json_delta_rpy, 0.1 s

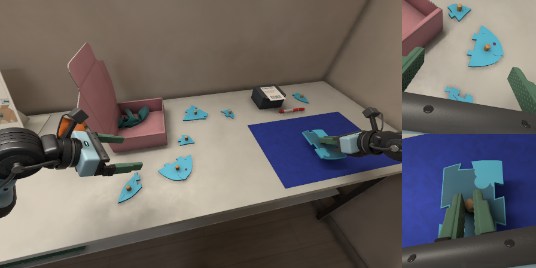R 603 -449 69, 70 20 -69, 28 -96 0, 13. L 487 205 145, 50 -59 -64, -76 -65 -1, 110. Base. Head 0 46. Camera 203 0 509, 70 0 -72, 0 -100 0

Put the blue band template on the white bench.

{"right": {"position": {"x": 8.7, "y": -19.4, "z": -2.3}, "rotation": {"roll": 0.0, "pitch": 0.0, "yaw": -0.8}, "grip": 0.00}}
